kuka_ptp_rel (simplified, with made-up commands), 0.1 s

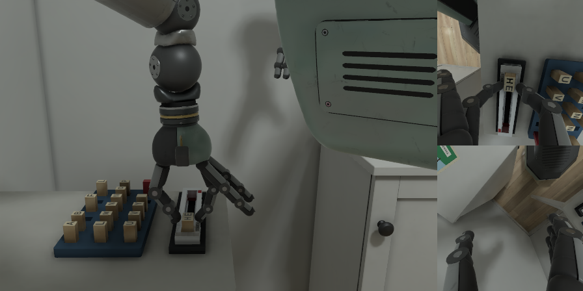R joints -8 122 7 113 -75 28 31, 412 -477 246, 0 0 -100, 0 100 0, 126, tips 0 -75 145, 23 74 147, 0 74 147, -23 74 147. L joints 99 8 -110 113 -68 5 54, 368 -14 50, -8 0 -100, 76 64 -6, 21, tips 0 19 145, 23 -99 133, 0 -20 148, -23 -103 129. Torso joints 702. Base. Camera -24 403 325, 59 -76 -27, -78 -62 1

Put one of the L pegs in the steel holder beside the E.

L: PTP_REL {A1 0.66, A2 0.44, A3 0.55, A4 0.60, A5 -0.34, A6 0.44, A7 0.22}
L: GRIP(25.1)
